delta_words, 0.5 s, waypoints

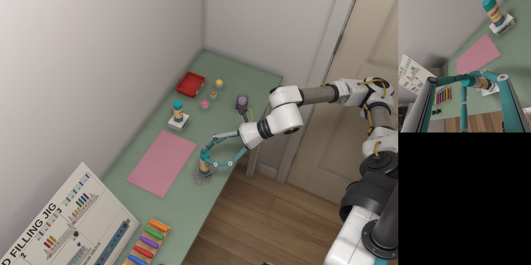R 25 1041 684, -83 56 -3, 56 83 2, 22, tips 0 -7 200, 20 9 198, -21 9 198. Base. Camera 1161, 0 81 59, 100 0 0

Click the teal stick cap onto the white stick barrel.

R down 13 tipright 1 close 15t500501500i488498496m512498497 B500500500
